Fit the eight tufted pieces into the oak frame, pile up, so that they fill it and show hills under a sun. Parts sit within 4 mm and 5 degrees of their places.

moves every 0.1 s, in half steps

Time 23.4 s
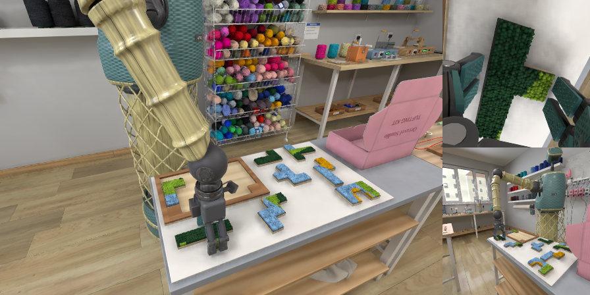C530 R491624350500600500534500406078e440459364

hold
hold
R500490502
R500480502
R500466502
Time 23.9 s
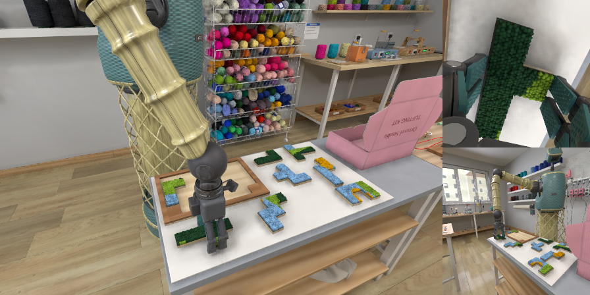C530 R491622350500600500534500406078e438457364

R500458504
R496456516
R488462535
R478472564e528446522
R469482589e557440529
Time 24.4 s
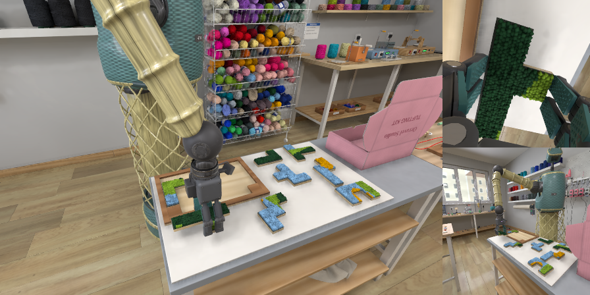C530 R489613357501600500534500406078e437446368

R463492600500498502500e573446531
R463496606e548468522
R460498608e488496501
R459500606e432520479
R459500604e415534473
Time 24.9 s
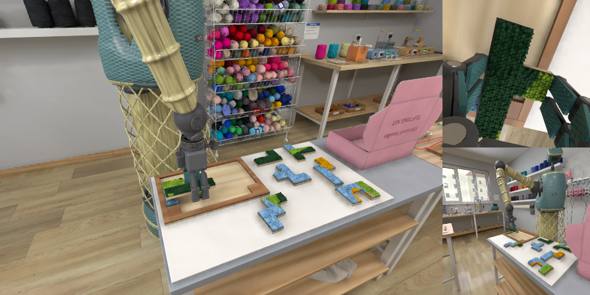C530 R478611385500600499535499406078e440441370

R463500604e418544476
R467502603e426552477
R466506599
R473516575
R482524548
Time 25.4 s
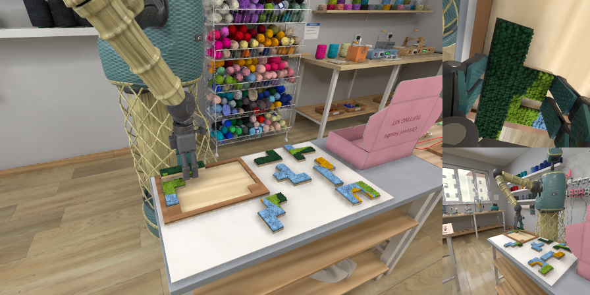C530 R469613410500600499535499406078e422455364

R491522521
R499510508
hold
R500498502
hold
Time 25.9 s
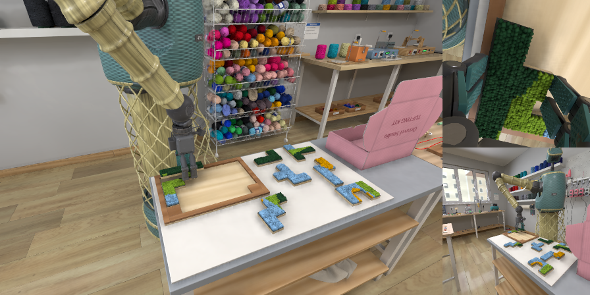C530 R468616413500600500535500406078e421460363

hold
hold
hold
R500502500
R500506498500498500500
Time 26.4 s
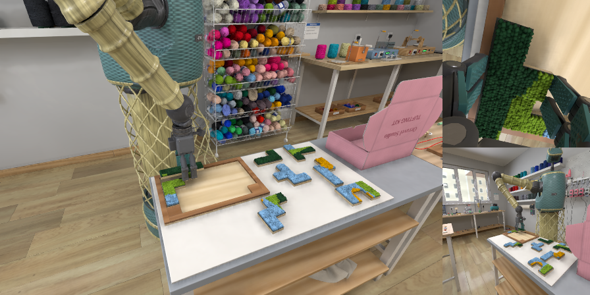C530 R468616413500600500535500406078e421460363

R500508498
R500510500
R500510502
R500510502
R500510500
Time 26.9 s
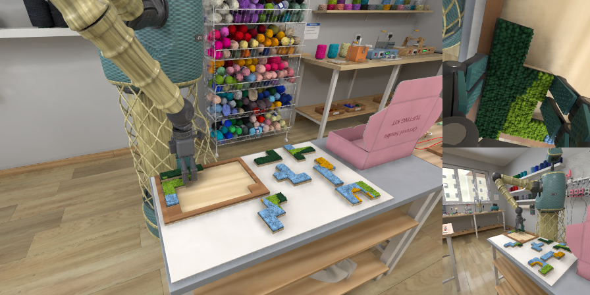C530 R468619413500600500536500407078e422463362

R500510500
R500510500
R498510502
R498508502
R498506502
